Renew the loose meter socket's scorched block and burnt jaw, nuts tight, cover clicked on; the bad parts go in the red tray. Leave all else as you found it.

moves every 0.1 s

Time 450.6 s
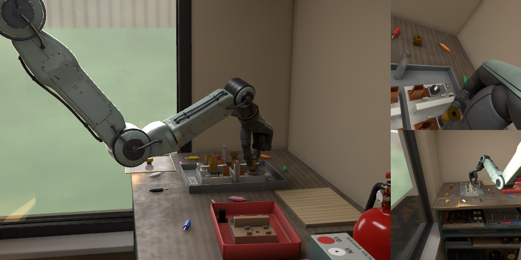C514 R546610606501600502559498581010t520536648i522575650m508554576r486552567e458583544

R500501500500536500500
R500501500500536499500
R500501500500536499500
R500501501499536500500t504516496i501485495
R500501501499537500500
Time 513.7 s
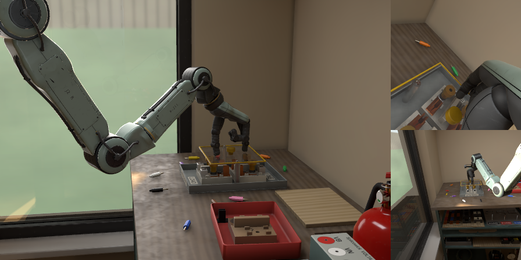C514 R529603612502600500591498541053t519507649i519606650m507552590r487549579e443589550

R500495500
R500486499
R498479498
R494477496
R488478492
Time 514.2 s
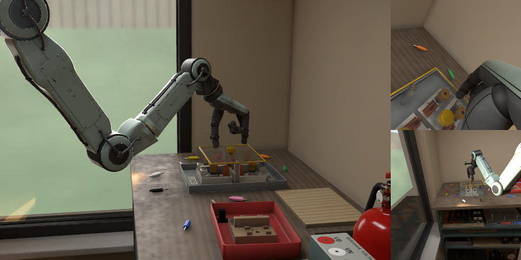C514 R528595611502600500591498541053t519507649i519606650m507552590r487549579e444588551

R480479486
R474480481500500501500
R470481478
R472485479499500502500
R479489484
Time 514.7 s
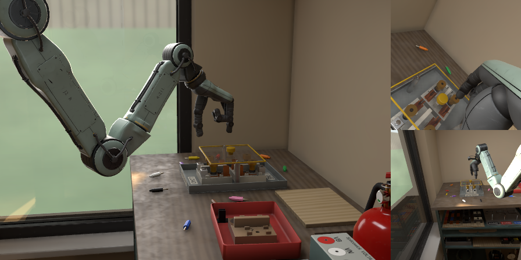C514 R514585601502600501591498541053t519507649i519606650m507552590r487549579e441591549

R487494491
R495498496
hold
R500500500
hold
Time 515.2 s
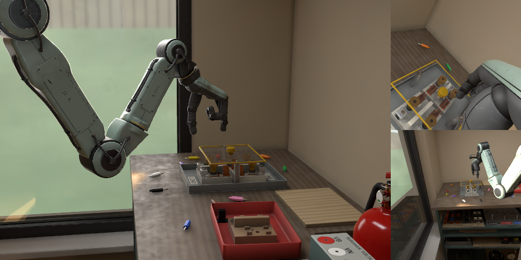C514 R510583598501600500591500541053t519507649i519606650m507552590r487549579e440591548

hold
hold
hold
hold
hold
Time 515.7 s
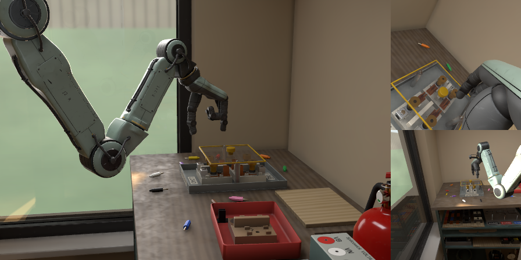C514 R510583598500600500591500541053t519507649i519606650m507552590r487549579e440591548

hold
hold
hold
hold
hold
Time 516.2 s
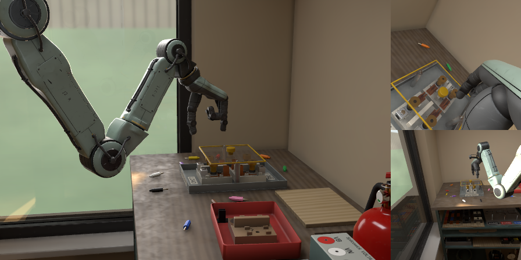C514 R510583598500600500591500541053t519507649i519606650m507552590r487549579e440591548

done
